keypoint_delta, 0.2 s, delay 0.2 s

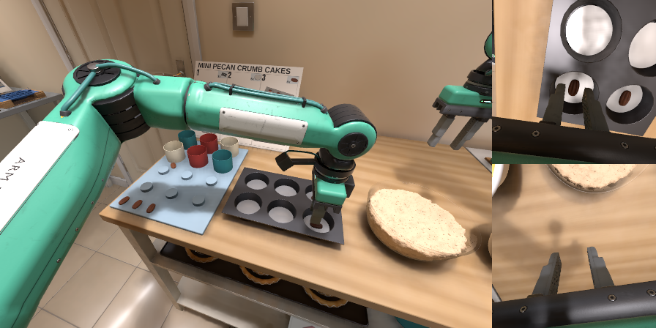R 470 242 390, 0 100 0, -95 0 30, 36. L 158 359 277, -1 100 0, 25 0 97, 24. Base. Head -1 38. Camera 1255, 0 62 79, 100 0 0

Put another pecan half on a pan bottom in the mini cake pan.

R499499500 L404489512481501504518501494 B500500500
